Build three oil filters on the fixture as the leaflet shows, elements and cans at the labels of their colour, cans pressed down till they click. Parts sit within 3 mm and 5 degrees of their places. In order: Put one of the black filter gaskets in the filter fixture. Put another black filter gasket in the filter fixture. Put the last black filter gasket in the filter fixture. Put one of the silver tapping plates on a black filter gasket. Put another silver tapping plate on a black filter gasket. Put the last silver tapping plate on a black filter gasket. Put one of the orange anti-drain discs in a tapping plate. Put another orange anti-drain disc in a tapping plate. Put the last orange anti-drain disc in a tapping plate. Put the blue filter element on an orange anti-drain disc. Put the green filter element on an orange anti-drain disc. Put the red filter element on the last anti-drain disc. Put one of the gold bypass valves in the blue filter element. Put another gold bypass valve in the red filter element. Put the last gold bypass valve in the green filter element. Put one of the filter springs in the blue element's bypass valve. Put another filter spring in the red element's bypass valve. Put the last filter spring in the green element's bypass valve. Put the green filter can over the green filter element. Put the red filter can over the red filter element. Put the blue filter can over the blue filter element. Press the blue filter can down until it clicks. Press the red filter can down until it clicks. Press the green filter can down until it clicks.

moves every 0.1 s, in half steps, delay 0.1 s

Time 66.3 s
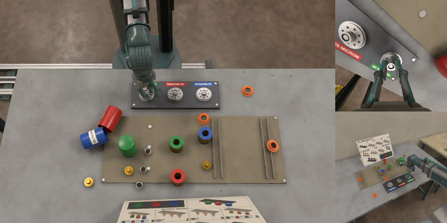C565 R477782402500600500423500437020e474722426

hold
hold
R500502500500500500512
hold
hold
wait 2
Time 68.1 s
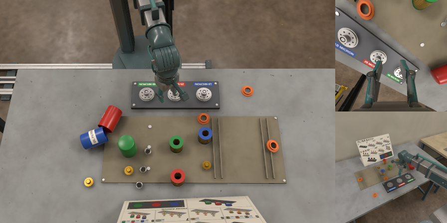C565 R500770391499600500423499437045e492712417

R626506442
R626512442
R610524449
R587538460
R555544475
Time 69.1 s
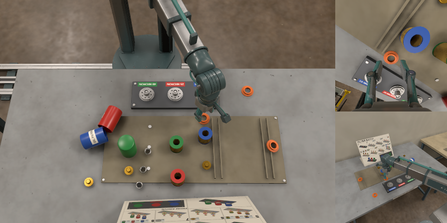C565 R531779377500600500423500437045e521720400

hold
hold
hold
R500516500
R498530500
R498538500
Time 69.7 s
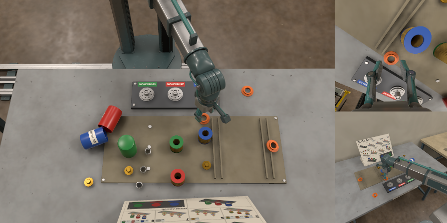C565 R531781377500600500423500437045e521721400

R500534500
R500522500
R500514500
hold
R500504500
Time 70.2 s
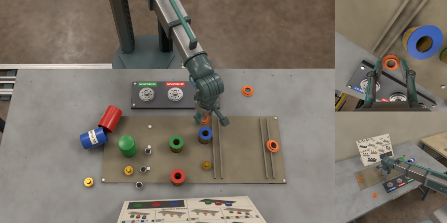C565 R531787377500600500423500437045e521726399

hold
R500500500500500500480
R500500500
hold
hold
hold
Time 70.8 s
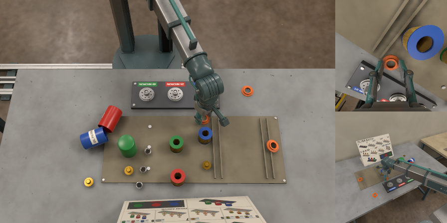C565 R531787377500600500423500437032e521727399

hold
hold
R500500500500500500494
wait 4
R500484500
R501466506
R503446531
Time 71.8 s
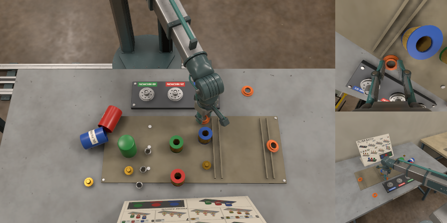C565 R531786377500600500423500437030e521726399

R505434561
R506436594
R506446610
R505472604
R503494585
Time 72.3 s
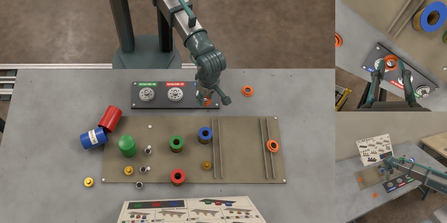C565 R532773392500600499423499437030e521716412

R503512550
R501520523
R501518506
R500512500
R500506500
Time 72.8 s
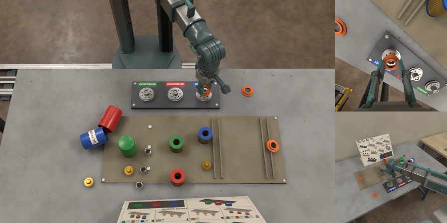C565 R532776401500600500423500437030e520717423

hold
R500502500
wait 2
R500502500
R500504500
R500508500
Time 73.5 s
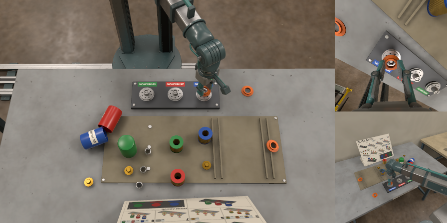C565 R532776401500600500423500437030e520718423

R500512500
R500514500
R500514500
R500514500
R500514500
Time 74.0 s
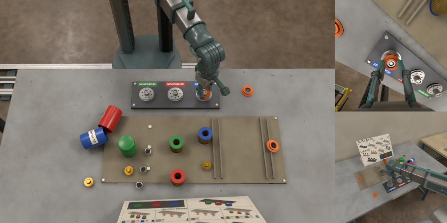C565 R532779401500600500423500437030e520720423

R500514500
R500514500
R500512500
hold
hold
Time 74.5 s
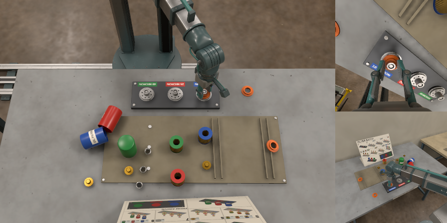C565 R532782401500600500423500437030e520722423

R500502500500500500512
hold
hold
hold
hold
hold
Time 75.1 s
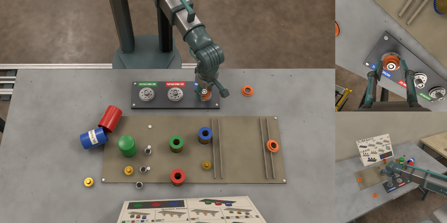C565 R532782401500600500423500437042e520722423

R500498500
R500486500
R506470501
R530454505500500500503
R560450507
R594460511
R616476514
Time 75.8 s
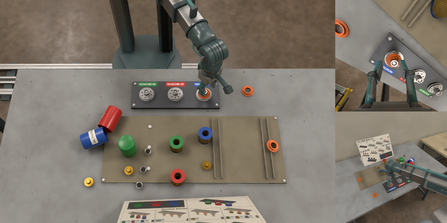C565 R536776401500600500423500437044e524717423

R627492516
R629500517
R627510516
R622520515
R596530511
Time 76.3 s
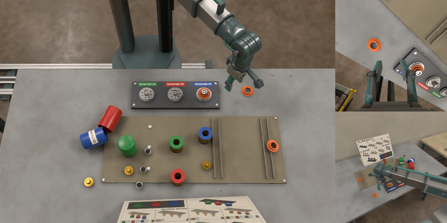C565 R562773405499600500423499437045e546715424

R566538509
R532536505
R512528503
R504516501
R500510500
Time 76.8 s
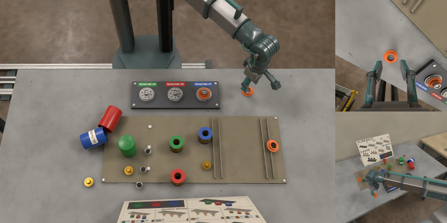C565 R575780406500600500423500437045e559721425

hold
R500504500
hold
hold
R500512500
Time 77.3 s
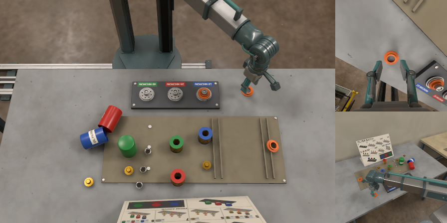C565 R575781406500600500423500437045e559722425

R498522500
R498532500
R500532500
R500526500
R500520500
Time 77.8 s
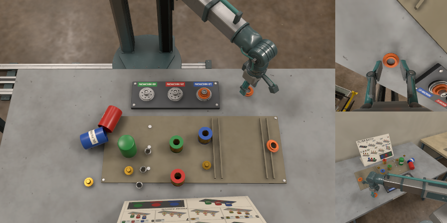C565 R575786406500600500423500437045e559726425

R500512500
R500508500
hold
R500502500500500500479
hold
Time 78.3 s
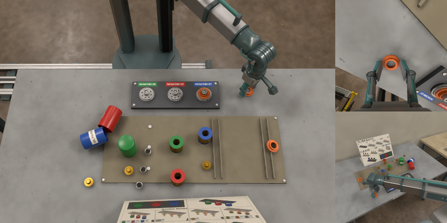C565 R575789406500600500423500437045e559728425

hold
hold
hold
hold
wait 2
R500484500
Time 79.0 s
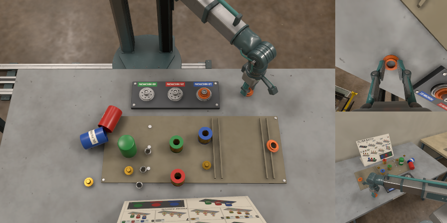C565 R575789406500600500423500437031e559728425

R496466499
R472442498
R444430495
R407432493
R383446492
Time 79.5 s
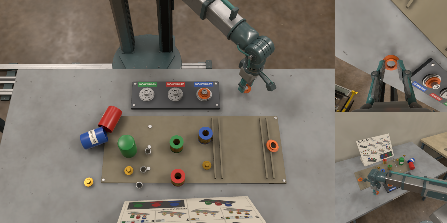C565 R570779406500600500423500437031e555721425

R369462491
R363474490
R361480489
R361482491
R361482491
